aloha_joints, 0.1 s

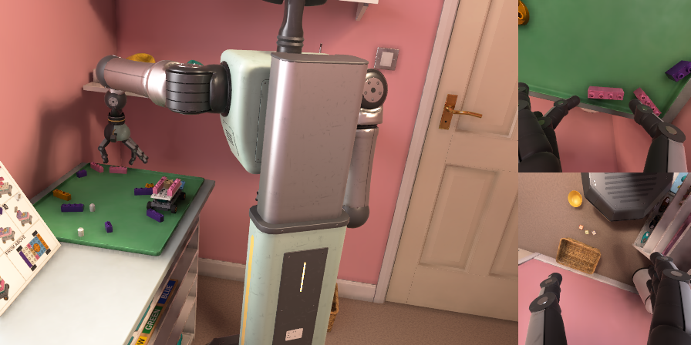R joints -14 2 -14 128 -3 -114 -73, 348 -157 8, 0 0 -100, 0 100 0, 126, tips 0 -75 145, 23 74 147, 0 74 147, -23 74 147. L joints 87 31 -108 45 -73 12 0, 661 375 55, 0 -1 -100, 28 96 -1, 74, tips 0 47 145, 23 -102 129, 0 -45 146, -23 -98 133. Torso joints 673. Base. Camera -959 452 716, 85 -34 -39, -33 -94 9
[1.510, 0.546, -1.890, 0.789, -1.272, 0.211, 0.001, 0.58, 0.000, 0.047, 0.145, 0.023, -0.102, 0.129, 0.000, -0.045, 0.146, -0.023, -0.098, 0.133, -0.243, 0.036, -0.239, 2.236, -0.057, -1.991, -1.278, 1.00, 0.000, -0.075, 0.145, 0.023, 0.074, 0.147, 0.000, 0.074, 0.147, -0.023, 0.074, 0.147, 0.673, 0.000, 0.000, 0.000]

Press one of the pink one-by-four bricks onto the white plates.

[1.497, 0.542, -1.892, 0.779, -1.261, 0.211, -0.002, 0.58, 0.000, 0.046, 0.145, 0.023, -0.102, 0.129, 0.000, -0.045, 0.146, -0.023, -0.102, 0.129, -0.243, 0.036, -0.239, 2.236, -0.057, -1.991, -1.278, 1.00, 0.000, -0.075, 0.145, 0.023, 0.074, 0.147, 0.000, 0.074, 0.147, -0.023, 0.074, 0.147, 0.673, 0.000, 0.000, 0.000]
